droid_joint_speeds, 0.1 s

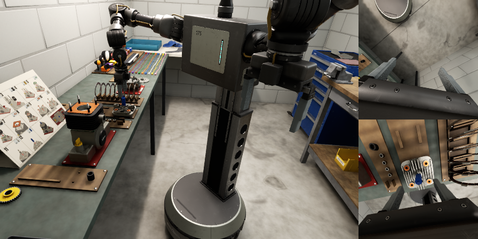R joints 111 63 -130 132 -68 -6 17, 360 -397 957, 0 0 -100, -68 -73 0, 77. L joints -20 135 20 103 -72 39 126, 439 485 1226, 0 0 -100, 0 100 0, 110. Torso joints 795. Base. Camera 866 689 1442, -57 -66 -49, -77 63 5

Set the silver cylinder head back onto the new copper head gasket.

[-0.35, -0.03, -0.04, -0.15, 0.21, -0.27, -0.06, 0.67, -0.01, 0.01, 0.00, -0.01, 0.00, 0.01, 0.00, 0.00, -0.001, 0.000, 0.000, 0.00]
